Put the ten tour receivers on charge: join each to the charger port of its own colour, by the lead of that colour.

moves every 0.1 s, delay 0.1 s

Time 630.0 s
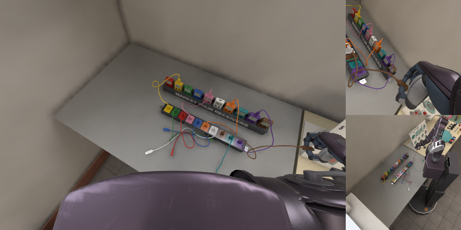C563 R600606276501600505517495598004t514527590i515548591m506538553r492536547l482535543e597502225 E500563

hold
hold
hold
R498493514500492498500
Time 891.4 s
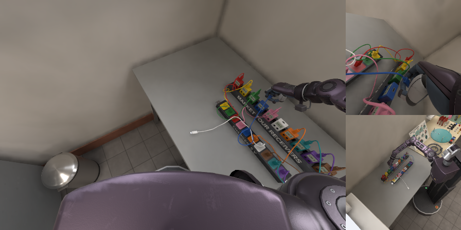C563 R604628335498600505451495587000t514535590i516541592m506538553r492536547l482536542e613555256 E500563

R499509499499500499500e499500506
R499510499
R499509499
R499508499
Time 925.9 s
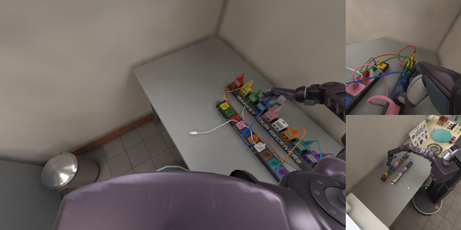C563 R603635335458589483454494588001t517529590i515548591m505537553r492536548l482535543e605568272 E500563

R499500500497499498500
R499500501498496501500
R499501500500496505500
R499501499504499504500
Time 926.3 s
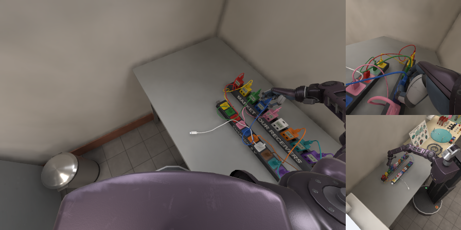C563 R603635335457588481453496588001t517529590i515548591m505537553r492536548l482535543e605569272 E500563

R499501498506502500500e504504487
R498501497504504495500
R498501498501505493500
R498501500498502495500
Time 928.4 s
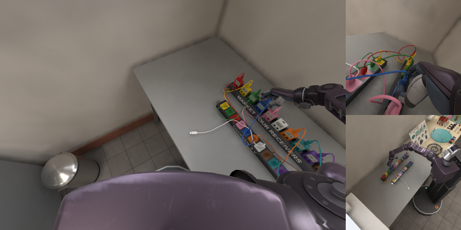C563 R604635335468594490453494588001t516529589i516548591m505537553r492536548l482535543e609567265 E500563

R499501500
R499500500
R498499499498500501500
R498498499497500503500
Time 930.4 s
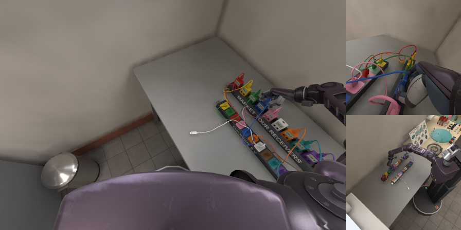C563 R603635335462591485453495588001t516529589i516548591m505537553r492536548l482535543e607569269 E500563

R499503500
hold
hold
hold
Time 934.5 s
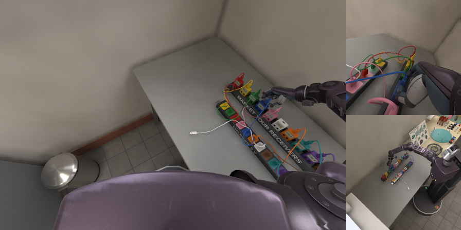C563 R604633335467593487453495588002t516528590i516548591m505537553r492536548l482535543e608567266 E500563

R497482500508500486500i501490494
R496481499508500485500t502510496
R494481498508500486500
R490481496508499488500i495490494
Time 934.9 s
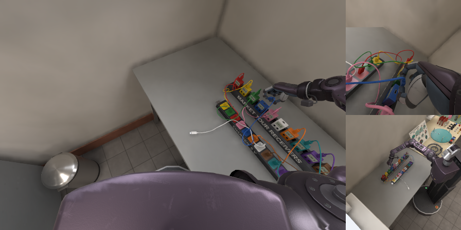C563 R603627335485599497452495588001t514529590i523547591m505537553r492536548l482535543e612560259 E500563

R479480488506490492500
R469481481503480496500t505510495i496490493
R465485477500470499500i499490494
R466491478499465500500t503510495
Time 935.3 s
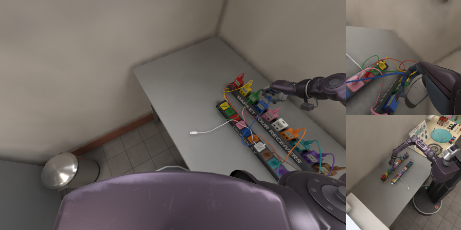C563 R595620330495600503437495577002t517528591i516548591m505537553r492536548l482535543e614554252 E500563

R467496480499461500500i501491495
R468499482500461500500
R470501483500461500500
R471502483500461500500
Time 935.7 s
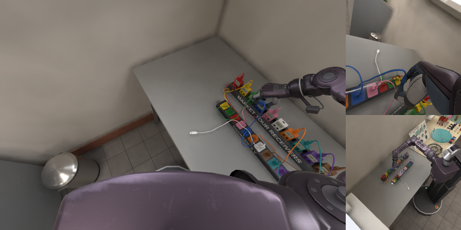C563 R583618322495600500407496536002t518528591i515548591m505537553r492536548l482535543e614555253 E500563

R472503483500462500500
R473505482500462499500
R474507483500462499500
R474509482500461500500e491509523
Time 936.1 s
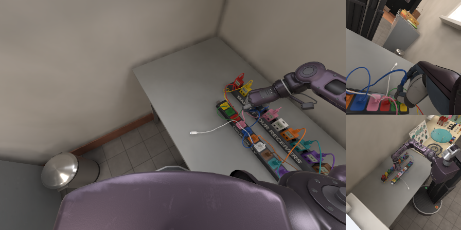C563 R572620316497600499401497484002t518528591i515548591m505537553r492536548l482535543e612559260 E500563

R475511482500462500500e491503524
R475513481501462500500e490494528
R475516480501462500500e488493530
R474517479500462500500t499510496e486493531
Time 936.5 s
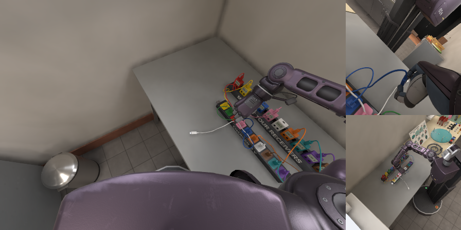C563 R563625308498600498423497437002t518528591i515548591m505537553r492536548l482535543e608561270 E500563

R472520476500464499500e483499531
R470524474500467499500e480500532
R470528473500478500500e481500528
R472532473e484507520
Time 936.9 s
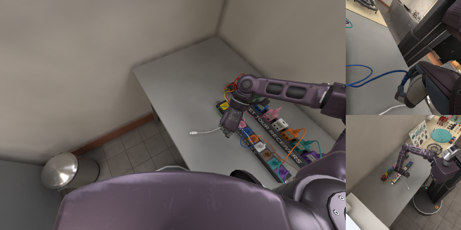C563 R552634299499600498461498408002t517528591i515548591m505537553r492536548l482535543e602560282 E500563

R478537475e487516512
R483541479e489526505
R489541486
R494537493
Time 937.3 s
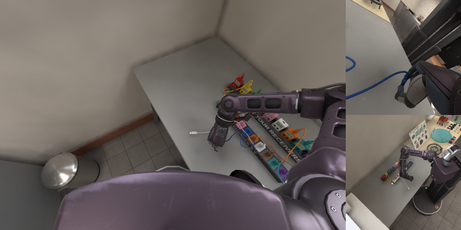C563 R544649290499600497464497407002t517528591i515548591m505537553r492536548l482535543e596565289 E500563

R497525497501500500500
R499512499
R499503500
hold
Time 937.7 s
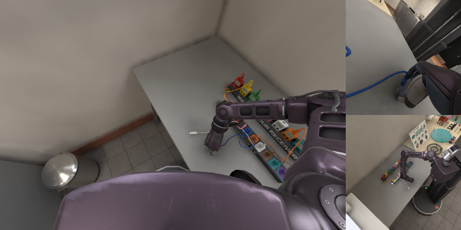C563 R543657289499600498464498407002t517528591i515548591m505537553r492536548l482535543e593572289 E500563

hold
R499502500t500505498i501495498
R499503500t500501500i500499500
Rt500498500i500502500
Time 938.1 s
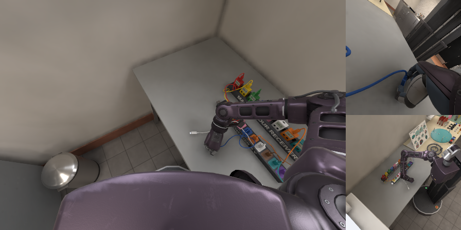C563 R543658289499600498464498407002t517528591i515548591m505537553r492536548l482535543e593572289 E500563

R499502500t500495500i500504500
Rt499491501i499510500m500500502r500500501l500500501
Rt498490501i499510500m500500505r500499504l500500503
Rt497491501i499507500m500499506r500499503l500499503
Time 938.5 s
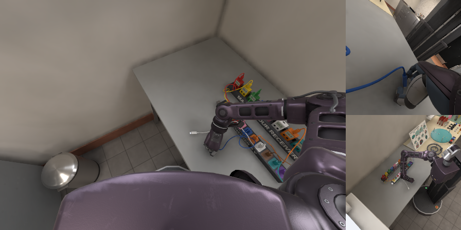C563 R543658289499600498464498407014t516521591i515557592m505537555r492536549l482535544e592572289 E500563

R500500500t497494500i500502500m500499506r500497504l501498505
R501499500t497496499m500500504r500498503l501498503
R501497499t498498499i500499500m500500503
R503494498t500503500r500500502l500500502
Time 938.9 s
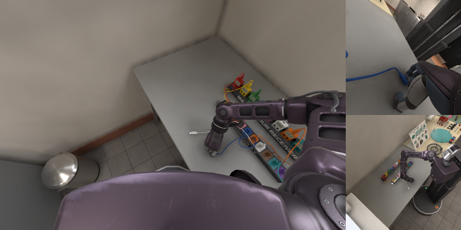C563 R543658289499600498464498407020t513515590i514560592m505537561r492533553l482533548e593572289 E500563

R504491497t501505500
R505487497
R505486497r500501501
R504490499
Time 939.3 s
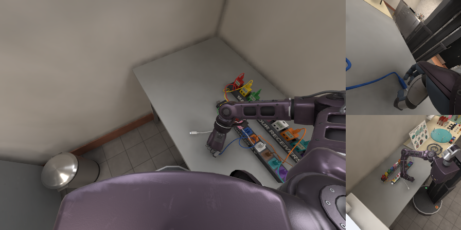C563 R545654288499600498464498407016t513519590i514559592m505536562r492533555l482533550e595570288 E500563

R501496499
hold
hold
R493497496497511502500
R489496494494523503500
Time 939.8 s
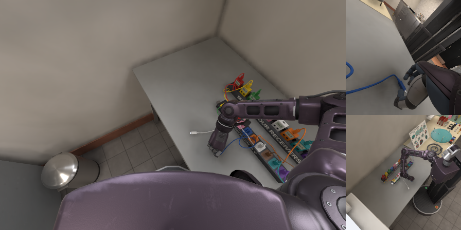C563 R546652288499600498463497407015t514520590i514559592m505536562r492534555l482533550e597569286 E500563

R491500495492530504500
R496506498493529505500e511502483
R499510499496519504500e506504489
R500511500
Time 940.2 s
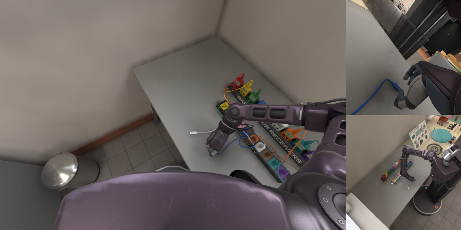C563 R543653286492599490435487425015t514520590i514559592m505536562r492534555l482533550e600570281 E500563

R499511500
R499510500
R499507500
R499504500
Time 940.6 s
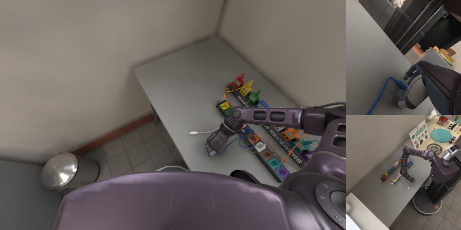C563 R543657286490599490430485430015t514520590i514559592m505536562r492534555l482533550e600572280 E500563

hold
hold
R499501499
R499502499t501500501
hold
R499502499t501500502
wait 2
Rt500504501i500495500
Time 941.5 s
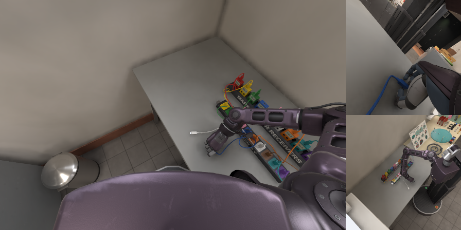C563 R543658287490599490430486430015t514520590i514559592m505536562r492534555l482533550e599573280 E500563

hold
Ri500495500
Rt501502501i501495500
Rt501502501i501495500
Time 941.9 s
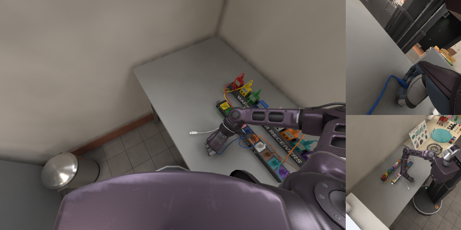C563 R543658287490599490430486430009t514524590i515554592m505536562r492534555l482533550e599573280 E500563

Rt500498501i500495500
Rt500496501i500495500
Ri501495500
Ri501495500
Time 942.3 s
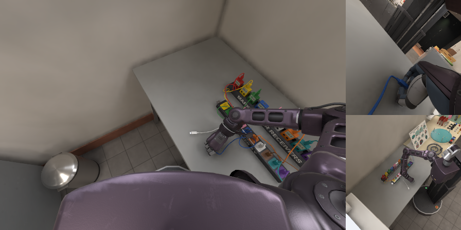C563 R543658286490599490430486430005t514524589i515548592m505536562r492534555l482533550e599573281 E500563

Rt500498501
Rt500502500i500498498
Rt501505500i501496497m500500498r500500498l500500498
Rt501506499i501495496m500500497
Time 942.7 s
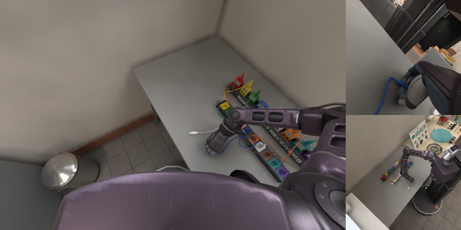C563 R543658286490599490430486430002t514525589i516544591m505536562r492534555l482533550e599573280 E500563

Rr500500497
R499499499t501505499i501494497m500500497l501500498
R499495499i501493497m500500497r499500498
R499489499t501505499r499500498l501500498
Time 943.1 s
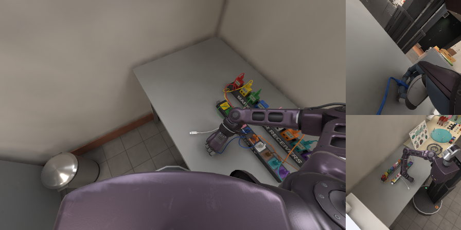C563 R543658286490599490430486430000t514527589i518543591m505536558r492534552l482533547e599573280 E500563

R499483500t501506498i499492496m500500497r500500498l500500498
R499477500
R500473500m500500498r500500498l500500498
R499476499
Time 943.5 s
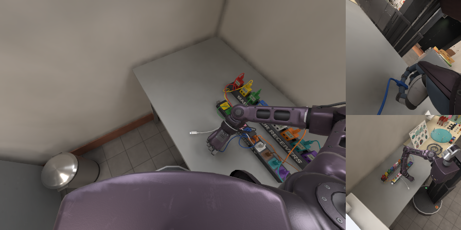C563 R543651286490599490431486430000t514527590i518543592m505536555r492534550l482533545e601570279 E500563

R499487499t501507497m500501498r500501498l500501498
hold
hold
hold
Rt502507497r499501499l500501499
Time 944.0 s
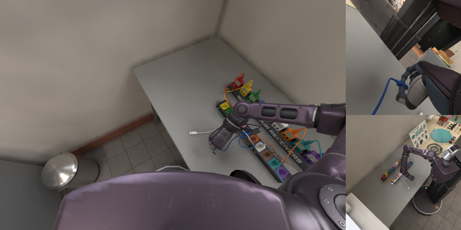C563 R543646286490599490431486430000t514527590i518543592m505537553r492535548l482534543e603567277 E500563

R503493504i500492495
R509483511t502508497
R516473520500503500500r500501500e507482495
R522468525501507500500
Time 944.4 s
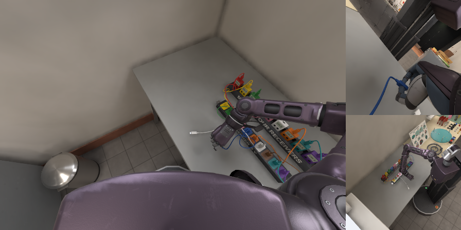C563 R545642289489599490430486430001t515527590i516543592m505537553r491535547l482535542e604565277 E500563

R526466528502515500500
R527469527503525501500
R527474525505533501500
R527478523506537500500
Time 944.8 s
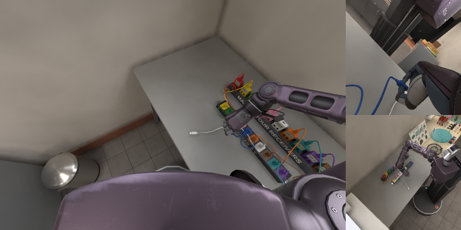C563 R556630300487599496415487449001t515527590i516543592m505537553r491536547l482535542e609558270 E500563

R525482521506537500500
R525485520506537499500
R525487520505537499500
R525489520505537498500
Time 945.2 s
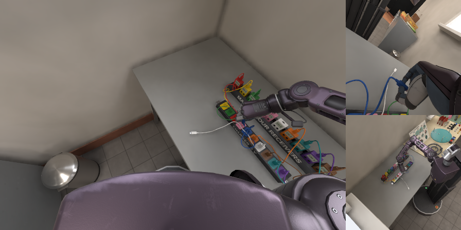C563 R566623309489599510401490496001t515527590i516543592m505537553r491536547l482535542e614553255 E500563

R526490520505537497500
R526492519505537496500
R527494520504537496500
R529496522504537495500
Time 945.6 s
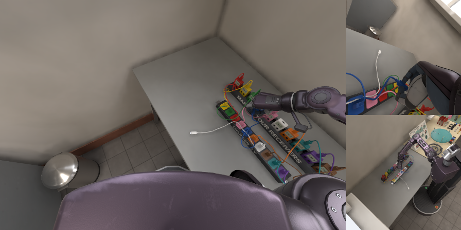C563 R577619317501598519411492545001t515527590i516543592m505537553r491536547l482535542e615550244 E500563

R532498524503536495500
R535499526503536495500
R538502528502529496500
R541506530501517497500
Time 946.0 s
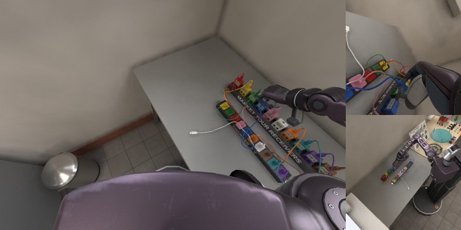C563 R591619327517597519442494581001t515527590i516543592m505537553r491536547l482535542e615549242 E500563

R540516528t500508496i502492494
R535527524
R525531516
R512527509
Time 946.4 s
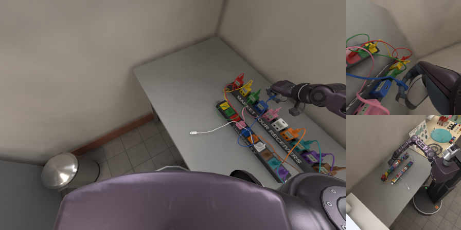C563 R606626337520597517450495586001t515527590i516543592m505537553r491536547l482535542e614552251 E500563

R503518503e498503512
Re499499506
R499501500
hold
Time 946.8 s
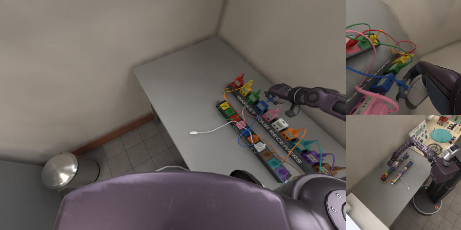C563 R609632338520596517450495586001t514527590i516543592m505537553r491536547l482535542e613554256 E500563

hold
hold
hold
R497499499
hold
